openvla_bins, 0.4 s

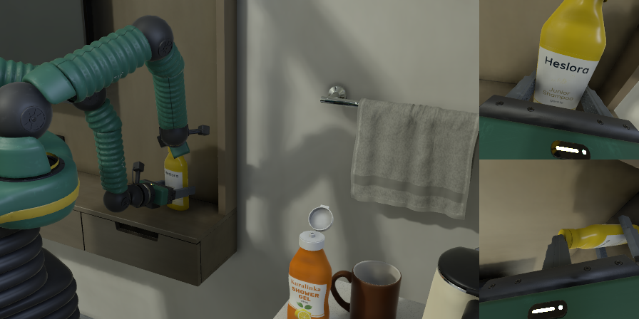R -188 -56 1761, -10 5 99, 37 93 -1, 0. L -180 84 1846, 58 -9 81, 81 21 -55, 77. Base. Camera 1540, 0 -93 -36

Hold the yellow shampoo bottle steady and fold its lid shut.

128 130 128 128 128 128 1 128 128 128 128 128 128 166 128 128 128
